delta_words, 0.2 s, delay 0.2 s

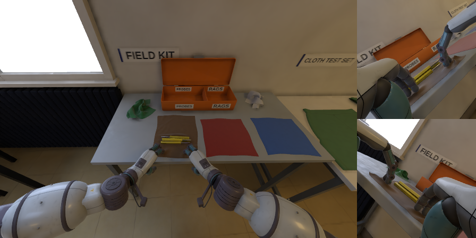R 62 626 321, -23 85 48, -37 -53 77, 71, tips 21 13 153, 30 104 154, 5 104 155. L -109 624 321, 23 85 48, -36 53 -77, 70, tips 21 -13 153, 29 -104 155, 6 -104 155. Base. Head 0 45. Camera 1447, 0 71 71, 100 0 0

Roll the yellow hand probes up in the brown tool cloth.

R down 1 open 1t500500500i500500500m500500500 L down 4 open 1t500500500i500500500m500500500 B500500500
